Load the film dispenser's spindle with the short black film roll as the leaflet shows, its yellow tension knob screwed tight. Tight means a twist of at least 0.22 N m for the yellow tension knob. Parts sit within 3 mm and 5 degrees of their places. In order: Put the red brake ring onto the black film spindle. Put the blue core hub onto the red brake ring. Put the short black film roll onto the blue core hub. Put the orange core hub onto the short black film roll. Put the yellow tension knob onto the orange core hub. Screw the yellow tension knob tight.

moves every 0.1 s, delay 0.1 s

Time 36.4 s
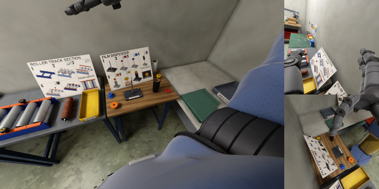C548 R443506391406519527523477595152t500408677i515590678m485590678e631476353

R499499498
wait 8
R500499498t500501500i500499500m500499500
R505504497500501498500t500509500i500491500m500491500e508512502
R511510496499502496500t500512500i500488500m500488500e513522505
R520518496497504494500t500511499i500489499m500489499e518532507
R527526496496505491500t500508499i500490499m500490499e521536506
R532532494496506489500t500506500i500489500m500489500e521526498
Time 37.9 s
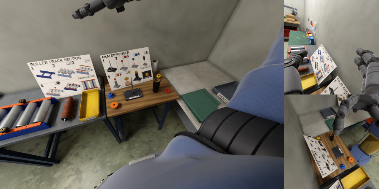C548 R448511390408524530525478594135t500420677i515578678m485578678e635484355

R535535493495507488500t500506500i500488500m500488500e520520493
R535536492494508488500t500506500i500488500m500488500e518519494
R536538493494508487500t500507500i500488500m500488500
R537538495494508487500t500508500i500488500m500488500
R536537495493508487500t500509500i500488500m500488500e512511494
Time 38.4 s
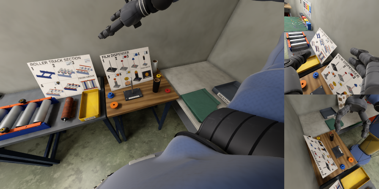C548 R467531388418544537533481593107t500431677i515560678m485560678e645495353

R536537494493508487500t500509500i500488497m500488497e510515498
R537537494493508487500t500509500i500489493m500489493e509513497
R537538494492508487500t500510500i500494495m500494495e509509496
R536537494492508488500t500510500i500497496m500497496e508506495
R535537494492507488500t500511494e507506495
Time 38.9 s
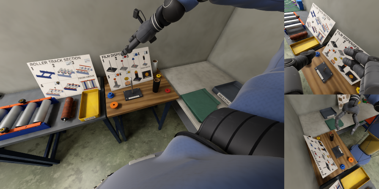C548 R488552386435565540542486590075t500445677i515542672m485542672e650501350

R536538495492507488500t500502499i500498498m500498498
R537538496491508488500t500511500i500492498m500492498e505518502
R537539497491508488500t500504497i500499500m500499500
R536539498491508488500t500511496i500496499m500496499
R535538499491508489500t500513495i500493498m500493498
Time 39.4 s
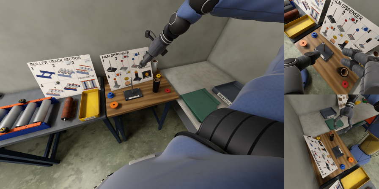C548 R508573384454581536551490585056t500459674i515537670m485537670e654508350

R535539500491508489500t500497497i500504500m500504500
R535539502490508489500e503510501
R535540505490508489500i500508502m500508502e504509501
R534539507490508490500
R534539508490508490500
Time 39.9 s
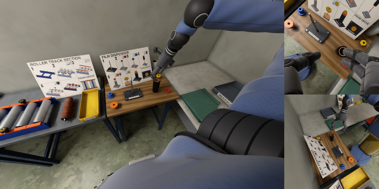C548 R528596385475593526561495579059t500458669i515540670m485540670e655514350

R533539510490507490500
R533540511490507491500
R532539512490508491500e498510506
R529535512491507492500e496505506
R524529511493506493500e497505506
